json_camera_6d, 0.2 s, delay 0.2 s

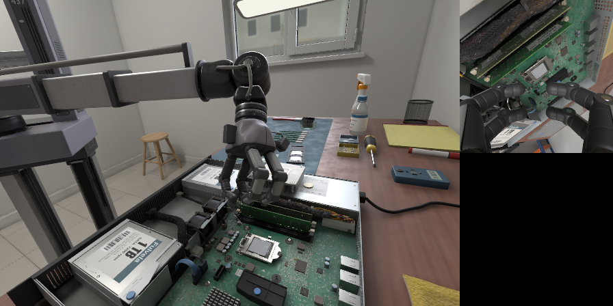R 31 90 348, -5 97 -23, 49 -18 -85, 25, tips 19 -21 131, 18 20 131, -18 20 131, -18 -20 130. Camera 1048, -9 -92 -37
{"arm": {"position": [0.031, 0.090, 0.348], "rotation": [0.870, 0.158, 0.468, 0.491, -0.176, -0.853], "gripper": 0.025, "thumb": [0.019, -0.021, 0.131], "index": [0.018, 0.020, 0.131], "middle": [-0.018, 0.020, 0.131], "ring": [-0.018, -0.020, 0.130]}}

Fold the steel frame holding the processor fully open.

{"arm": {"position": [0.047, 0.099, 0.335], "rotation": [0.969, -0.033, 0.244, 0.230, -0.228, -0.946], "gripper": 0.041, "thumb": [0.019, -0.028, 0.131], "index": [0.018, 0.028, 0.131], "middle": [-0.018, 0.028, 0.131], "ring": [-0.018, -0.028, 0.130]}}
